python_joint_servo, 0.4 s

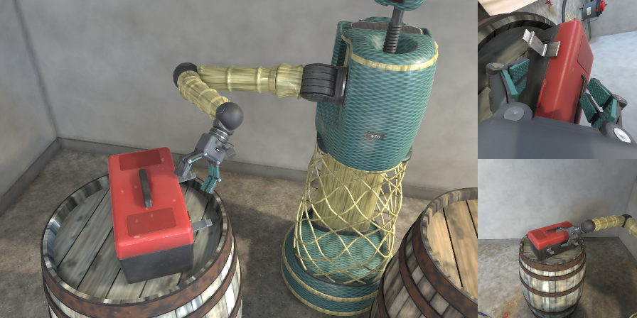R joints 130 101 60 136 45 74 -2, 597 -551 1049, 74 -31 -59, 32 -60 73, 100. Torso joints 596. Camera 1505 -243 1894, -77 -15 -62, -20 98 1
arm.servo_j([2.270, 1.757, 1.049, 2.381, 0.790, 1.298, -0.036])
arm.gripper.move(0.100)
torso.move(0.596)

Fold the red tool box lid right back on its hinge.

arm.servo_j([2.255, 1.805, 1.060, 2.357, 0.744, 1.270, -0.110])
torso.move(0.595)
